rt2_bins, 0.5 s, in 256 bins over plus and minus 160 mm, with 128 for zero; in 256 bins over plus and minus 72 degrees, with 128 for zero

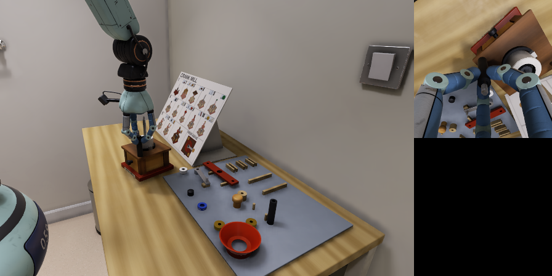R 348 196 138, -1 5 -100, 84 55 2, 10, tips 0 -12 146, 12 7 147, -11 7 146. Base. Camera 210 -494 428, 43 81 -39, 89 -46 3

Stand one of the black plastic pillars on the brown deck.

0 128 128 129 128 128 128 202 127 114 131 144 138 133 114 135 132 128 128 128
